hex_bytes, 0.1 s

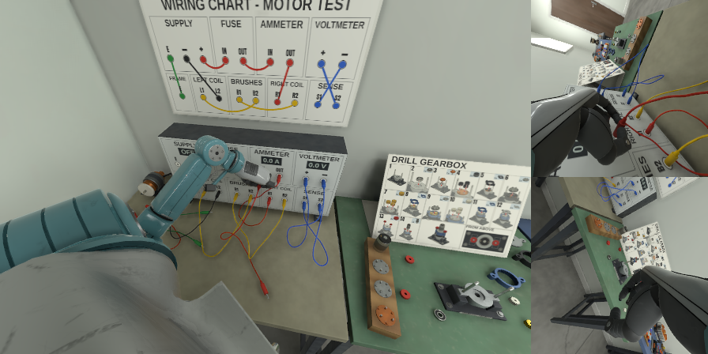R 501 470 -115, 39 92 3, -6 0 100, 11, tips 18 28 106, 17 66 108, 6 43 74. L -17 449 487, 9 87 48, -98 0 18, 2, tips 18 -34 106, 19 -57 108, 7 -45 63. Base. Head 46 40. Camera 632, 0 65 76, 100 0 0

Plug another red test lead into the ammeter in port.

800800800800800800E1C8008008008008008008008008007D3803821800800800FFF7F48258197EF7DA81A800800800800800800800800
